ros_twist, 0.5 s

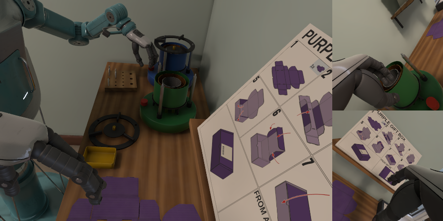R 523 -408 445, 29 0 -96, 96 0 29, 96, tips 15 -12 123, 21 106 124, 4 106 125. L 518 301 243, 25 -10 -96, -90 33 -27, 30, tips 15 -24 124, 24 -69 125, 7 -69 125. Base. Camera 654 -555 710, -3 78 -63, 99 12 10

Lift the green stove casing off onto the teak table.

right_twist: {linear: {x: 0.000, y: 0.000, z: 0.000}, angular: {x: 0.00, y: 0.00, z: 0.00}}
right_gripper: {position: 0.096}
right_thumb: {thumb_x: 0.000, thumb_y: 0.000, thumb_z: 0.000}
right_index: {index_x: 0.000, index_y: 0.000, index_z: 0.000}
right_middle: {middle_x: 0.000, middle_y: 0.000, middle_z: 0.000}
left_twist: {linear: {x: 0.020, y: 0.037, z: 0.029}, angular: {x: 0.00, y: -0.04, z: 0.16}}
left_gripper: {position: 0.030}
left_thumb: {thumb_x: 0.000, thumb_y: 0.000, thumb_z: 0.000}
left_index: {index_x: 0.000, index_y: 0.000, index_z: 0.000}
left_middle: {middle_x: 0.000, middle_y: 0.000, middle_z: 0.000}
cmd_vel: {linear: {x: 0.000, y: 0.000}, angular: {z: 0.000}}
